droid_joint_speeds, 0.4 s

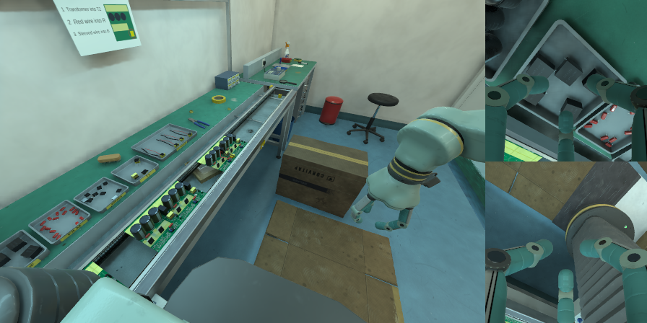R joints 124 31 -129 112 -88 74 42, 415 -166 278, 1 0 -100, -100 -4 -1, 35, tips 0 -25 147, 22 13 146, -22 13 146. L joints 106 122 -101 68 -136 110 -21, -10 784 158, 0 0 -100, 38 92 0, 46, tips 0 34 147, 26 -15 147, -26 -15 146. Torso joints 357. Base. Head 22 42. Camera 57 34 675, 71 28 -65, 38 -93 1

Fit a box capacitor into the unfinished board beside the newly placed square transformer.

[0.00, 0.00, 0.00, 0.00, 0.00, 0.00, 0.00, 0.75, 0.000, 0.000, 0.000, 0.000, 0.000, 0.000, 0.000, 0.000, 0.000, 0.04, 0.00, -0.08, 0.00, 0.04, -0.09, -0.12, 0.84, 0.000, -0.043, -0.009, -0.038, 0.023, -0.016, 0.041, 0.023, -0.015, 0.000, 0.000, 0.000, 0.000, 0.00, 0.00]
